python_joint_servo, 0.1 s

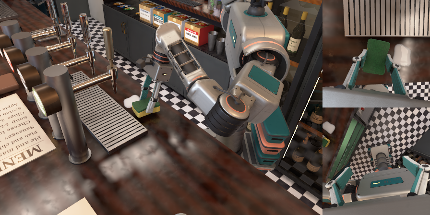R joints 149 2 -94 67 -88 141 -161, 342 19 351, 0 0 -100, 0 -100 0, 144. L joints 98 68 -75 126 -145 136 37, 470 399 49, 28 19 -94, 54 -84 0, 55. Torso joints 368. Camera 338 1171 649, 8 -78 -62, -100 -10 0
right.servo_j([2.607, 0.040, -1.634, 1.171, -1.530, 2.463, -2.812])
right.gripper.move(0.144)
left.servo_j([1.710, 1.184, -1.306, 2.194, -2.536, 2.365, 0.644])
left.gripper.move(0.055)
torso.move(0.368)

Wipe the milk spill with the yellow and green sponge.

right.servo_j([2.606, 0.040, -1.635, 1.170, -1.531, 2.463, -2.813])
left.servo_j([1.666, 1.146, -1.311, 2.182, -2.554, 2.331, 0.691])
left.gripper.move(0.054)
